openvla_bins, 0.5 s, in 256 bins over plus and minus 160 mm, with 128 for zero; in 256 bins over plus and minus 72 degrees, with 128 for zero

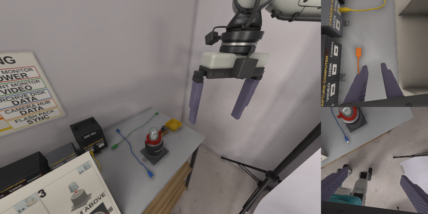R 159 26 313, 0 86 51, 99 -8 13, 128. L -531 368 369, 21 65 73, 80 31 -52, 32. Base. Camera 1392, 0 -86 -51

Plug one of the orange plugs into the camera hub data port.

128 128 128 128 128 128 255 138 128 130 129 140 134 63 128 128 128
